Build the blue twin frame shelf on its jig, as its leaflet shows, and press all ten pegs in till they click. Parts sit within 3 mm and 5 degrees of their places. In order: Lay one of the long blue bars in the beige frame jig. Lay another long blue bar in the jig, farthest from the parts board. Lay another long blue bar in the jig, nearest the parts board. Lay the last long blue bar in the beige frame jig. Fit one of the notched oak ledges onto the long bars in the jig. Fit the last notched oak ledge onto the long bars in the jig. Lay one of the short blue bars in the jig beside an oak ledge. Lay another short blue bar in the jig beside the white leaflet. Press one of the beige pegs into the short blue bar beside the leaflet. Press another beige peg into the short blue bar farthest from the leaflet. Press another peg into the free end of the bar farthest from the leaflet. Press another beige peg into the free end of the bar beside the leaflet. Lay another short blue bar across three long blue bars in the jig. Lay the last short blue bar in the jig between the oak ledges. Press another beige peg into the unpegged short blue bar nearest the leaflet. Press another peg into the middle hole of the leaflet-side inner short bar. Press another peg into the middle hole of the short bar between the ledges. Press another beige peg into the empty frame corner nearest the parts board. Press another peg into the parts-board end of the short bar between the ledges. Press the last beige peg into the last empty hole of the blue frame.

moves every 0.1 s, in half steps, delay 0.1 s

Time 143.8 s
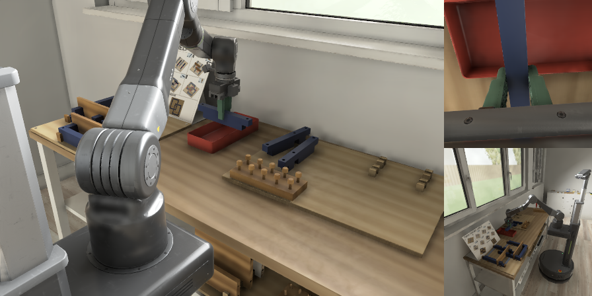C527 R503632567498600502563500577023e473527492

B500516500
B500525500
B500534499
B500542499
B500549499
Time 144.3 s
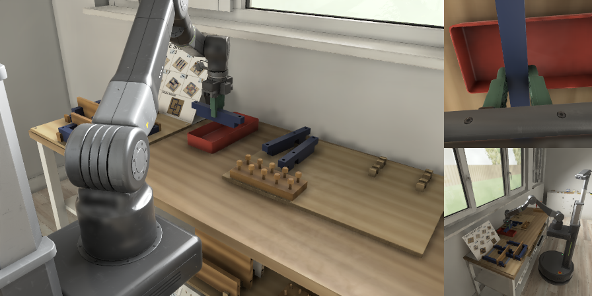C527 R494632575498600502564500577023e461527502

B500554499
B501559499
B501563499
B500566499
B500568499
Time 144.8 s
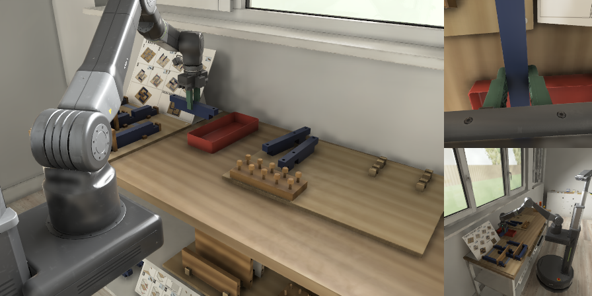C527 R470632596498600502564500577023e436527523

B500569499
B500568499
B500566499
B500563499
B500559499
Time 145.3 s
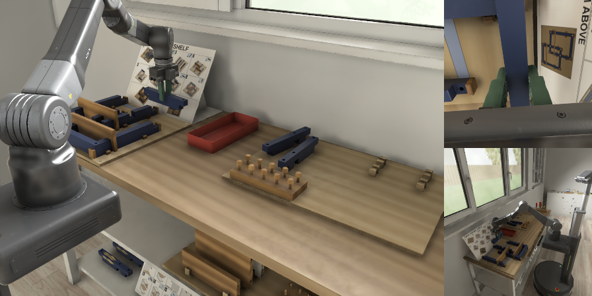C527 R440632622498600502564500577023e409527547

B501554499
B501547500
B500540500
B500533499
B500525499
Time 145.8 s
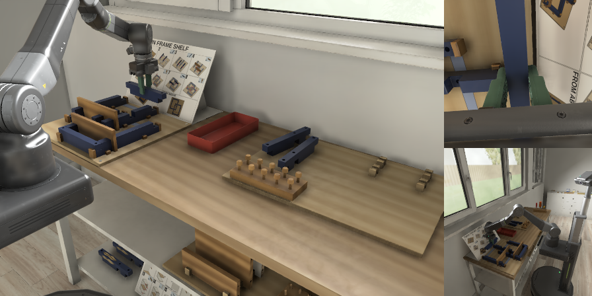C527 R421632638498600502564500577023e390527563

B500516500
B500507500
hold
hold
hold
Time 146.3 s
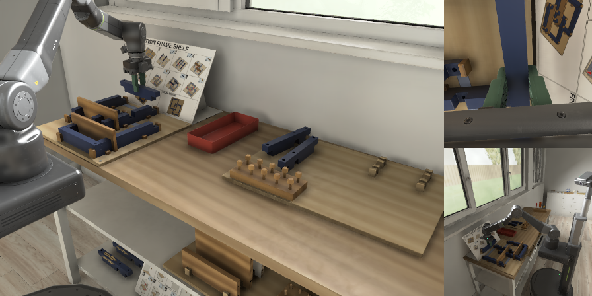C527 R418632641498600502564500576023e387527565

hold
R490500504
R480502508500498500500
R474508510
R478514510502498502500
